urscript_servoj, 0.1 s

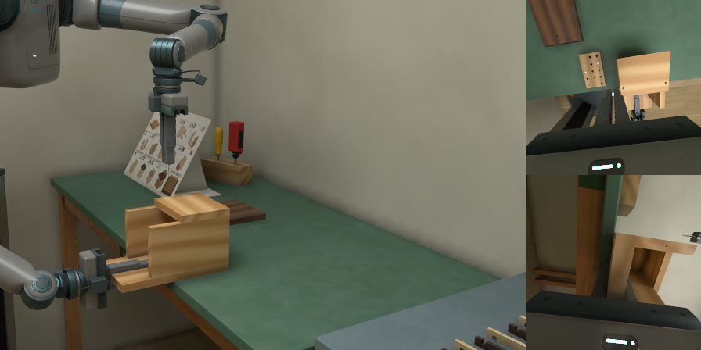R joints -19 15 -4 78 141 -46 133, 448 -195 9, 80 60 0, 0 0 100, 18. L joints 85 8 -102 110 81 -80 141, 457 -60 248, 0 0 -100, 62 -79 0, 6. Torso joints 880. Base. Camera 812 -1563 599, -8 97 -25, 100 9 3
servoj([-0.3298, 0.2591, -0.0768, 1.3695, 2.4622, -0.7961, 2.3281]) # right
rq_move(220) # right
servoj([1.4872, 0.1447, -1.7804, 1.9203, 1.4122, -1.3953, 2.4659]) # left
rq_move(243) # left
set_torso([0.880])
set_base([0.000, 0.000, 0.0000])

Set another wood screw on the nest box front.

servoj([-0.3253, 0.2517, -0.0689, 1.3551, 2.4721, -0.8233, 2.3139]) # right
rq_move(255) # right
servoj([1.5339, 0.0119, -1.7158, 1.6986, 1.5086, -1.4311, 2.3612]) # left
rq_move(255) # left
set_base([0.000, 0.000, -0.0005])
